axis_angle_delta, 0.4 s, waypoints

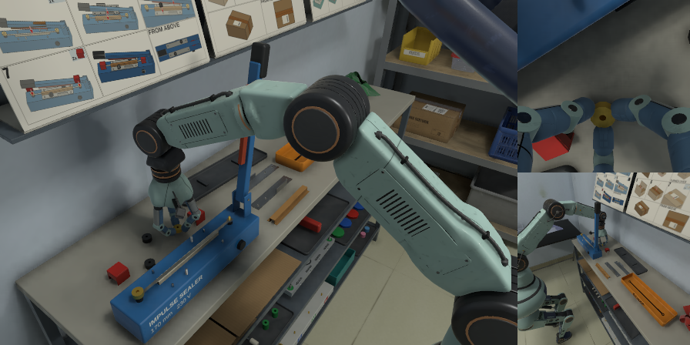R 584 58 877, 0 -5 -100, 87 49 -2, 16, tips 0 -17 145, 13 8 145, -13 7 144. Base. Camera 50 498 1489, 47 -68 -57, -82 -58 1

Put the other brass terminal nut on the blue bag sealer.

position: -3.7 -2.0 5.4; rotation: 0.00 0.00 1.00 3.5; gripper: 0.1; thumb: 0.0 0.5 -0.2; index: -0.6 -0.4 -0.3; middle: 0.6 -0.4 -0.3
